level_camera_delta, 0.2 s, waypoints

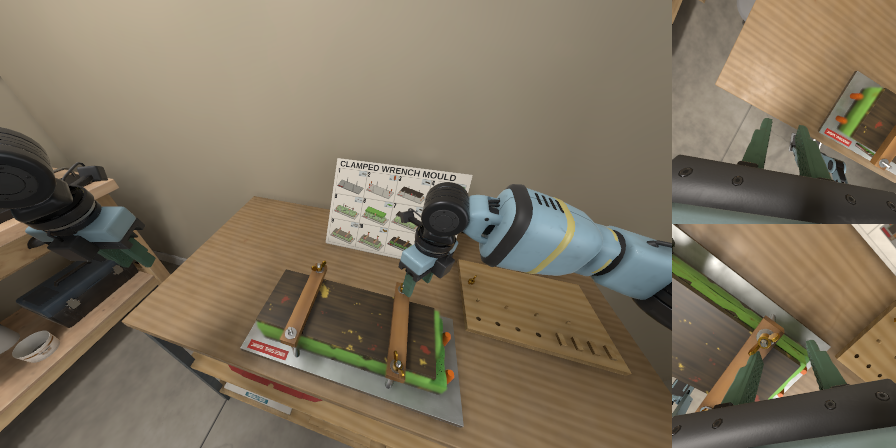R 184 429 302, 1 100 0, 83 -1 56, 53. L -367 314 272, 0 98 21, 100 0 0, 30. Base. Head 0 40. Camera 583, 0 64 77, 100 0 0

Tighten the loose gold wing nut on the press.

R479500522500488500501 L500500500500500500500 B501500500 E498500
